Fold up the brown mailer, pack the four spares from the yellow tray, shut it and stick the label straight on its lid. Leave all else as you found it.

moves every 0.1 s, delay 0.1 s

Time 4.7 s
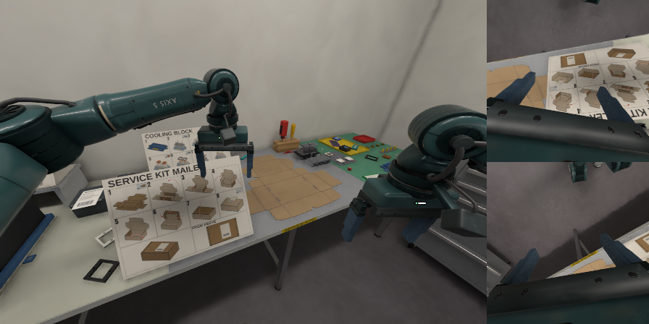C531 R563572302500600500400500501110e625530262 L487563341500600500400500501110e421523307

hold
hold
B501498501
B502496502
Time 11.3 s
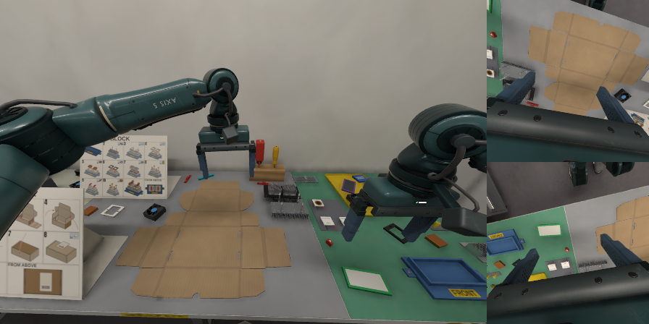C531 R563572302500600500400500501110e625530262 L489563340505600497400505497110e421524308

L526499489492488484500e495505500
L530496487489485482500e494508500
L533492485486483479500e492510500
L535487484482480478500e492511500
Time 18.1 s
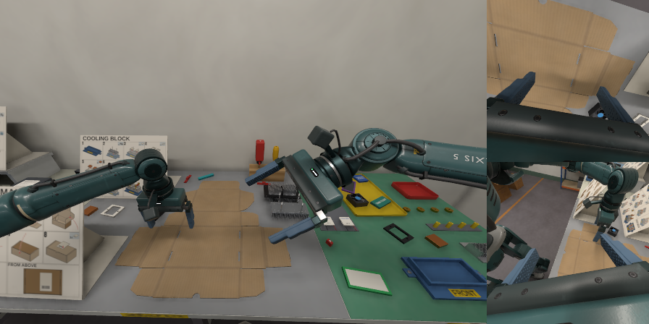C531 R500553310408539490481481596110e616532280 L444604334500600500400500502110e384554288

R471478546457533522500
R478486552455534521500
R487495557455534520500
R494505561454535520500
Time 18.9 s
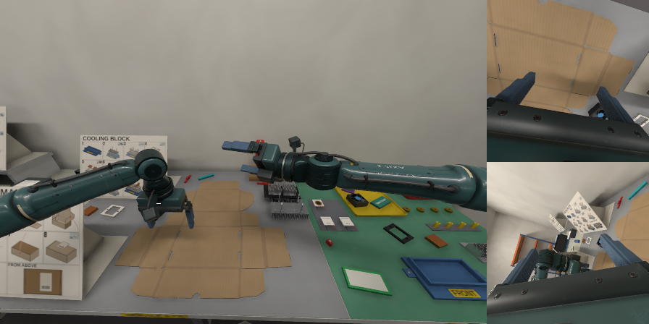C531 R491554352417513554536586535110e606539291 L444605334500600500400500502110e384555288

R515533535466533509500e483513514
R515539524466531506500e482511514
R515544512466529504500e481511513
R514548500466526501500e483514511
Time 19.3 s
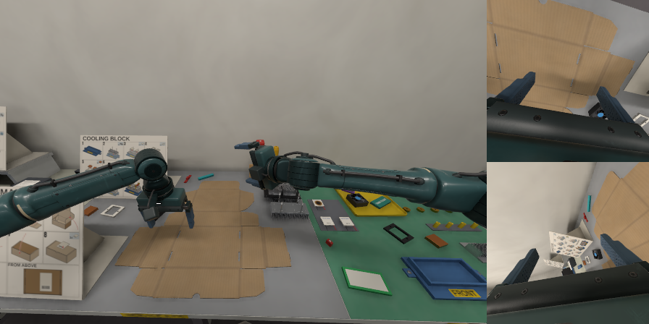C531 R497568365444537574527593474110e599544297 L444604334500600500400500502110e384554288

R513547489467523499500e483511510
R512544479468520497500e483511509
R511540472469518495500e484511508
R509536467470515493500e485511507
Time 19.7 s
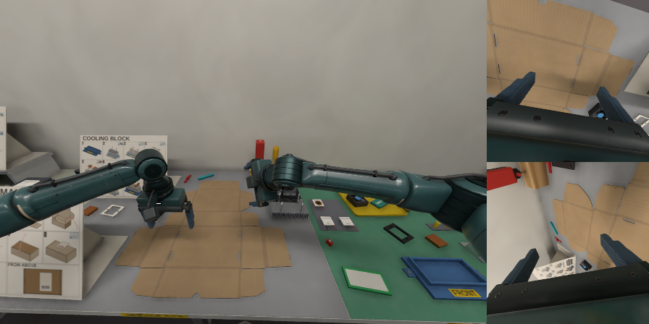C531 R502587360467571562512569428110e593549301 L444604334500600500400500502110e384554288

R508531463472513492500e483511507
R507524463474510492500e487511505
R507518462476508492500e486509505
R507513465479506492500e488507504
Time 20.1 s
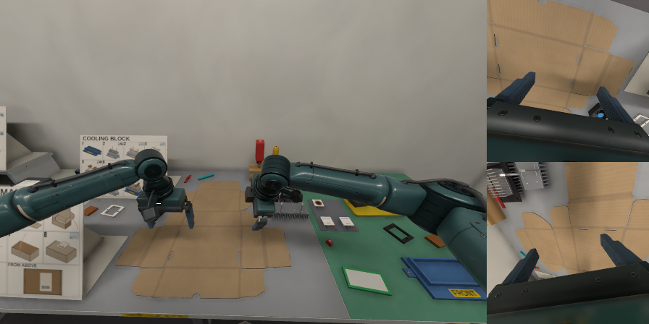C531 R506600345485593533503534406110e587554304 L444604334500600500400500502110e384554288

R505509468482504493500e490506503
R505506472484503493500e492507502
R504504476487502494500
R504502481490502495500
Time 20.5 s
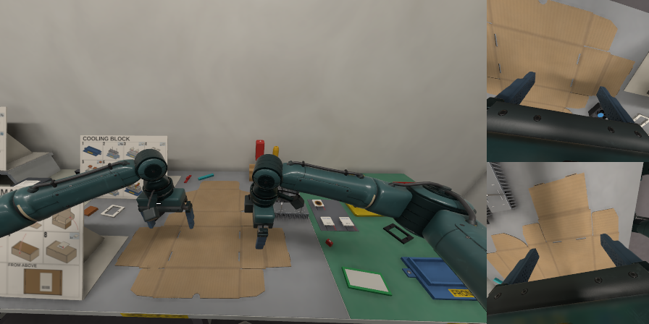C531 R508603332496599509500509400110e583557305 L444604334500600500400500502110e384555288

R502500487493501497500
R501500492495500498500
R501500496
hold
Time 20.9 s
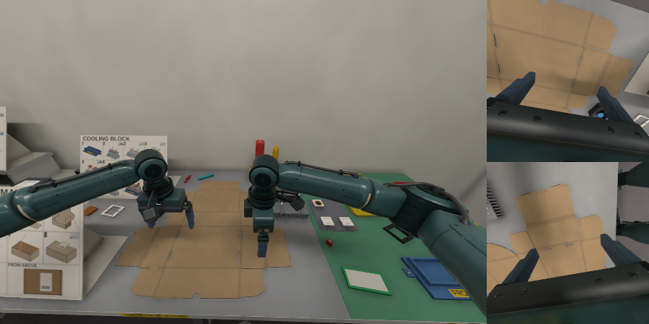C531 R509604327500600500499500400110e581557306 L444605334500600500400500502110e384555288

hold
hold
R503509495500503500460 L505511502500499500480
R506518490500506500460 L511521505
R508523488500506500460 L514526506500500500500
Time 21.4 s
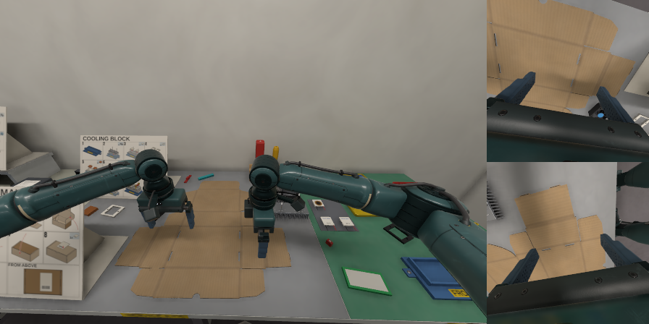C531 R509605326500600500498500400109e581558305 L444606334500600500400500501106e384555288

R508522488500506500460 L514525507
R508521488500506500460 L513525506
R508521487500507500460 L512526506
R508522488500507500460 L511525505
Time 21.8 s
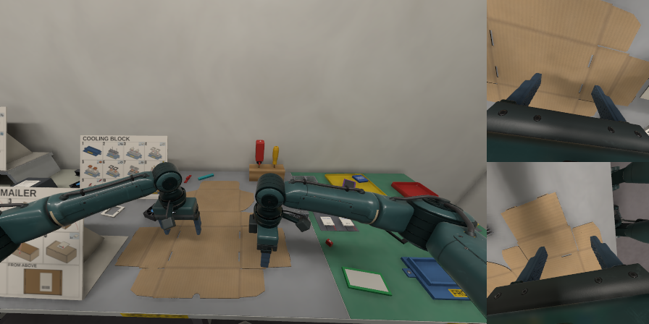C531 R512614321500600500489500401073e585563302 L450617336500600500400500501090e389560292

R508522488500506500460 L509525504
R507522489500506500460 L506522503
R505522491500505500460 L503520501
R504520494500503500463 L501519501
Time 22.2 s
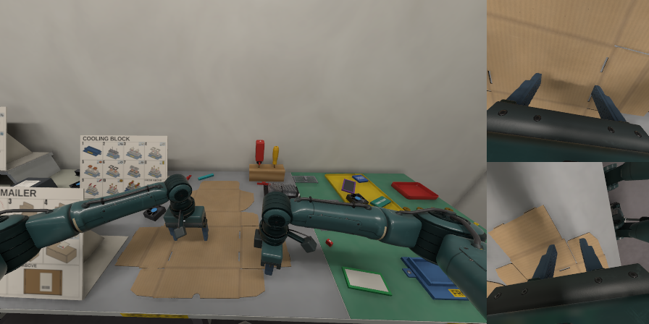C531 R516623316500600500479500402037e589568299 L454627338500600500400500501090e393565294

R502518496 L500519500
R501517498 L500517500
R500517499 L500516500e502503501
R499514500 L500513500
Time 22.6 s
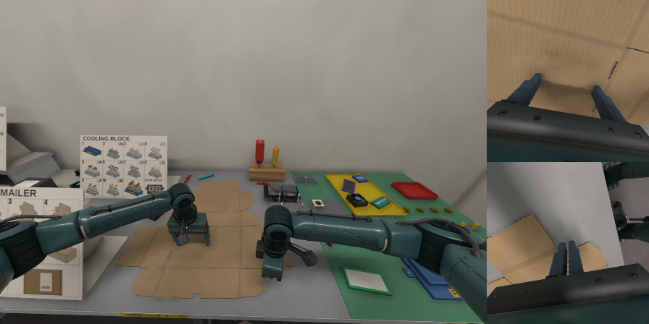C531 R517631314500600500477500403001e590572297 L454635338500600500400500501090e395569293

R499513500 L500514500
L500515500
R500504501
hold
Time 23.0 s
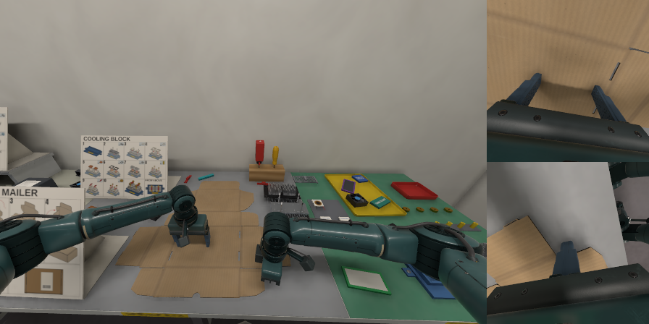C530 R516635315500600501477501403000e589574297 L454635339500600500400500501090e395568295

hold
R495503502
R490503503
R488503503
hold
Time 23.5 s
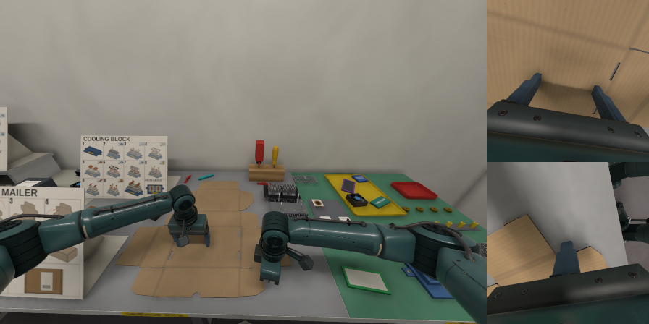C530 R514635315500600500477500403000e587575298 L454635339500600500400500501090e394568295

R494500502
R494496502
R494491502
R492485502
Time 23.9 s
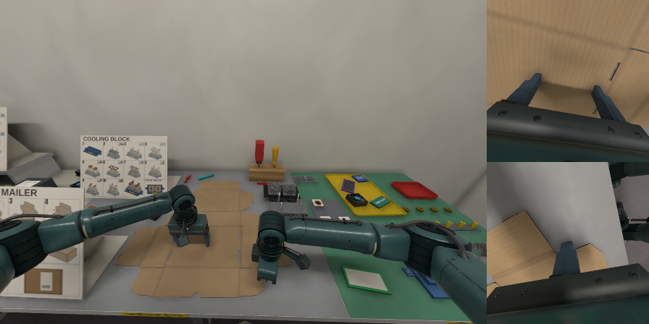C530 R514635315502600500477500403000e587574298 L454635339500600500400500501090e394568294

R490481502
R487479502
R483479502
R479480503
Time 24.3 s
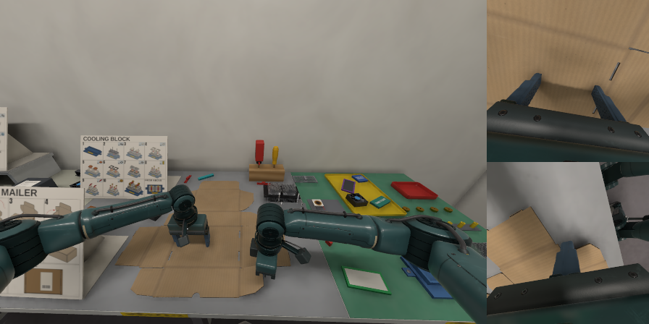C530 R513627315502600500477500403000e585572300 L454635339500600500400500501090e394568294

R473483503
R469487503
R465493502
R465498502
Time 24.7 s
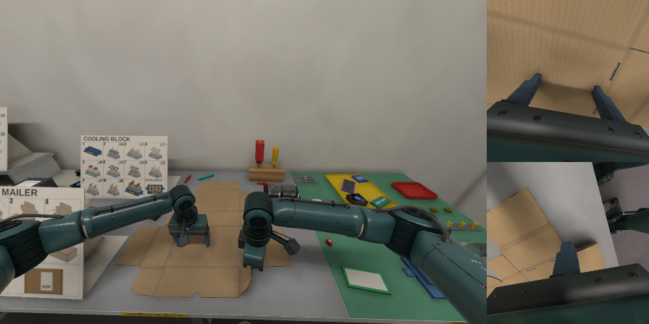C530 R504620315501600500477500403000e578570304 L454635339500600500400500501090e395568295

R468507502
R473515502e475503503
R478521502
R483523501
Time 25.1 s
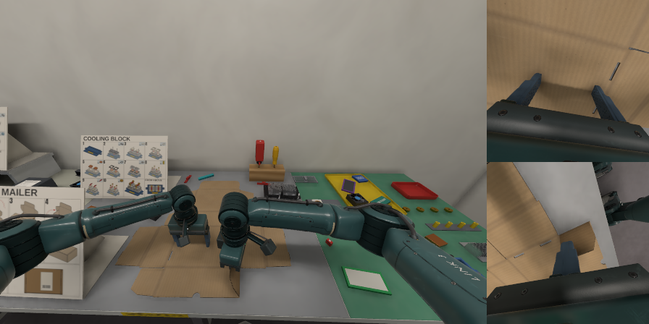C530 R491622315500600500477500403000e566571306 L454635339500600500400500501090e395568294

R488524501
R491523501
R495521502
R498518502
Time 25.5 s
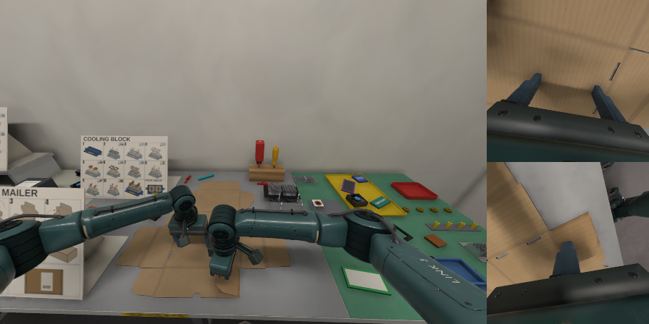C530 R485631315500600500477500403000e560575306 L454636339500600500400500501090e395568294

R499511502
R500508502
R502493502
R505476502
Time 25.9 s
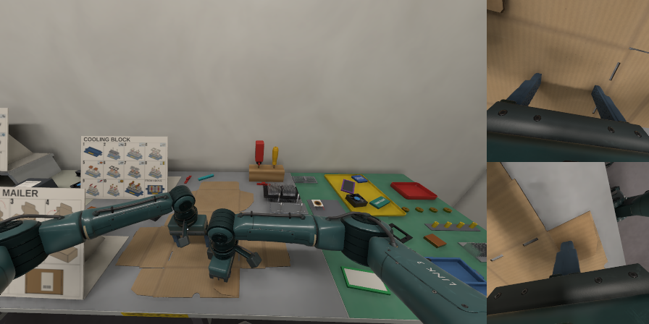C530 R485633315499600500477500403000e560576305 L454636339500600500400500501090e395568295

R510463502
R516461503
R524467514
R531474526
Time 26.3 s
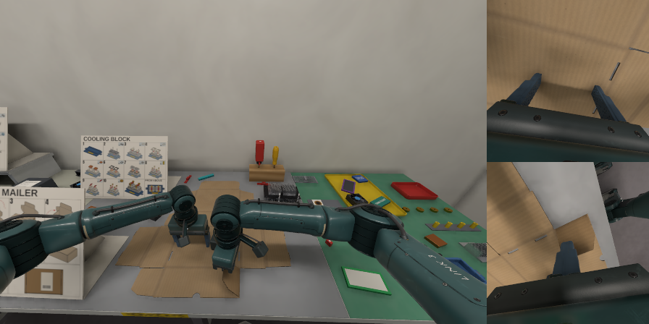C530 R490619316500600500477500403000e566569307 L454636339500600500400500501090e395568294

R538487533
R543500533
R547511529
R550516525e537498487
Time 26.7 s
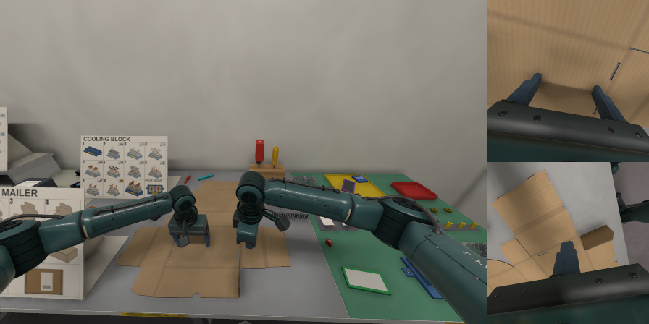C530 R504614326500600500477500403000e576566306 L454636339500600500400500501090e395568294

R551518521
R552519520
R551521519
R548523519
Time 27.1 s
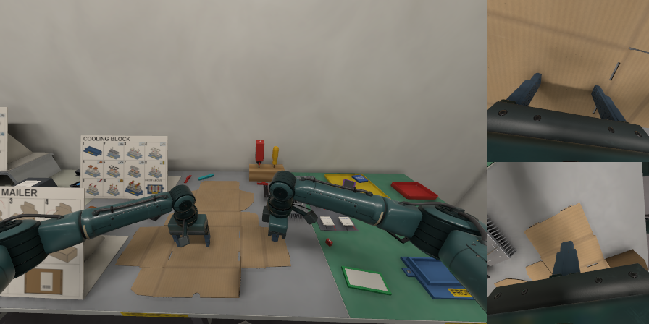C530 R527621336499600500477500403000e594566297 L454635339500600500400500501090e395568294

R534529514
R517533508
R505528503
R500518502
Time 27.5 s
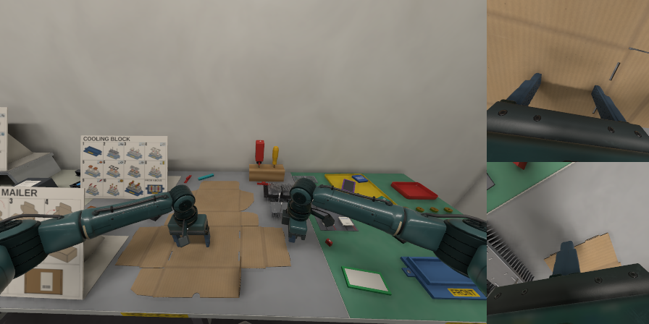C530 R540632341500600500477500403000e598570293 L454635339500600500400500501090e395568294

R499509501
hold
hold
R493503501
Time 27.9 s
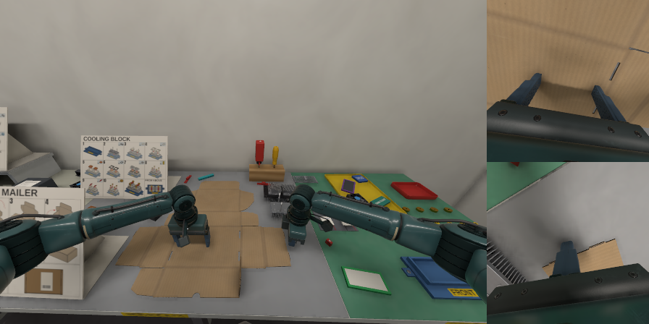C530 R540635341500600501477501403000e598570293 L454635339500600500400500501090e395568295

R487502502
R486502502
R492501501
R494499501
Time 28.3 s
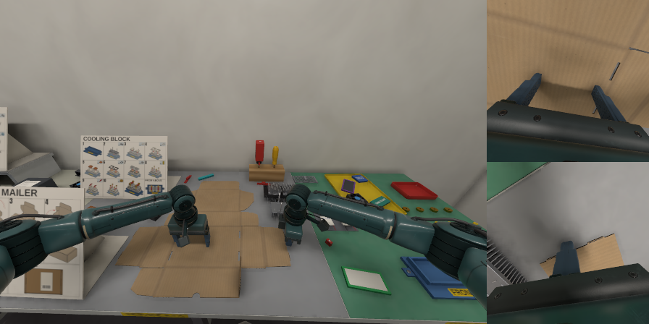C530 R537635341501600500476500403000e595571295 L454635339500600500400500501090e395568294

R494496501
R493490501
R492485501e499491504
R489481501
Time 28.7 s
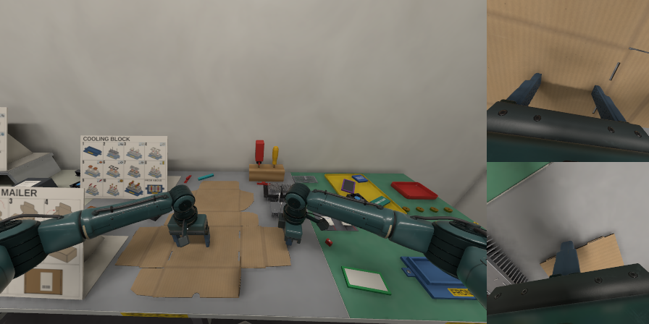C530 R537633341501600500476501403000e595570295 L454635339500600500400500501090e394568294

R486478501
R482478502
R478479502
R474482502
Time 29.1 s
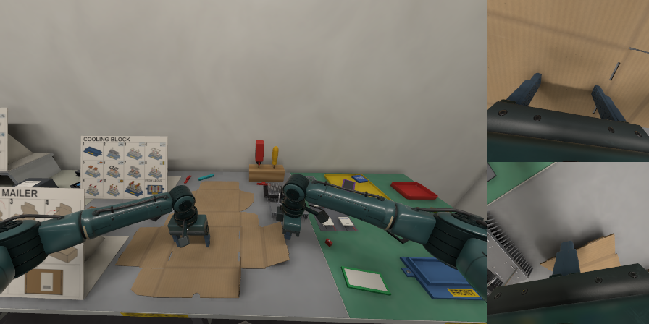C530 R534625341501600500476501403000e594566297 L454636339500600500400500501090e395568294

R472487502
R470492501
R474494501
R491488501
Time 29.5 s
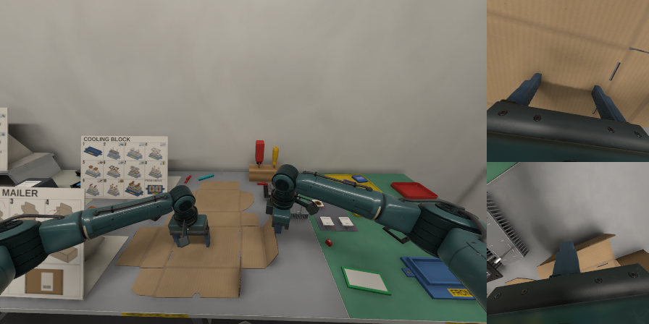C530 R523618341500600500477500403000e586564302 L454636339500600500400500501090e395568294

R508482505
R510488525
R501499546
R493508556
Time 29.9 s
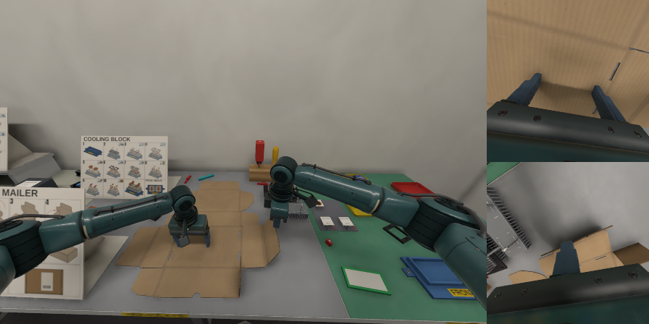C530 R524612345500600501477500403000e587562303 L454636339500600500400500501090e395568295

R491513554
R488528537
R484543518e470513504
R487547505e480515501
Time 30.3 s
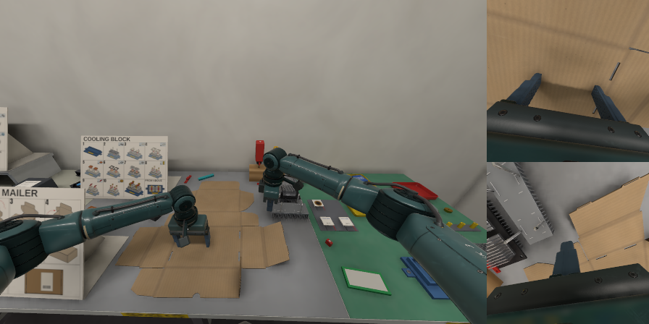C530 R521618364499600500477499403000e571562308 L454636339500600500400500501090e395568294

R492541502e487515498
R497530501
R499519501
R499509502
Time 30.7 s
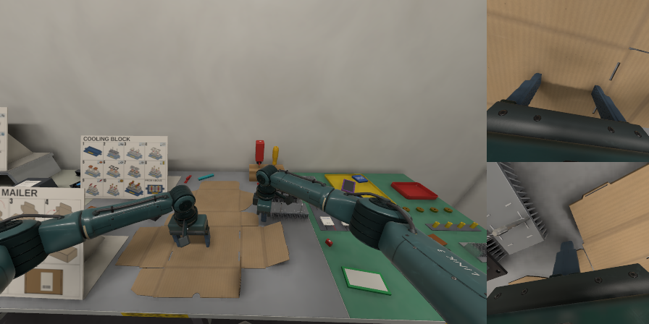C530 R517634365500600500477500403000e565568308 L454636339500600500400500501090e395568294

hold
hold
R493503501
R487502501
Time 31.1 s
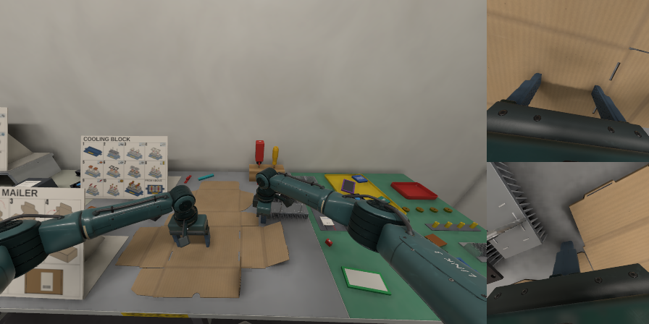C530 R517635365500600500477500403000e564569308 L454636339500600500400500501090e395568295

R487502501
R493501501
R494499501
R494496501
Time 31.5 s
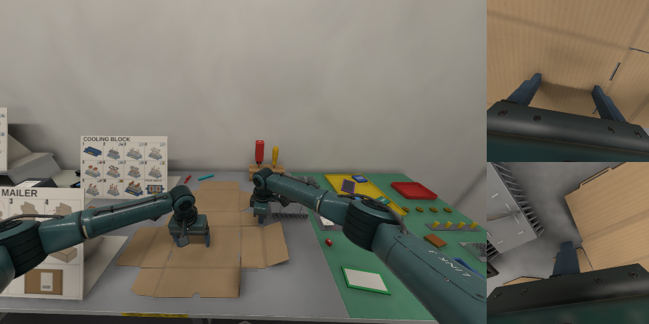C530 R515635365501600500476500403000e561569308 L454636339500600500400500501090e395568294

R493491501
R492487501
R490483501
R487480501
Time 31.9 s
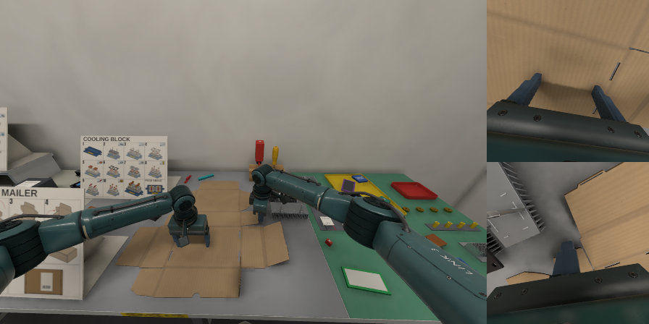C530 R514631365501600500476501403000e562567308 L454636339500600500400500501090e395568294

R482479501
R478480501
R473484502
R469488502
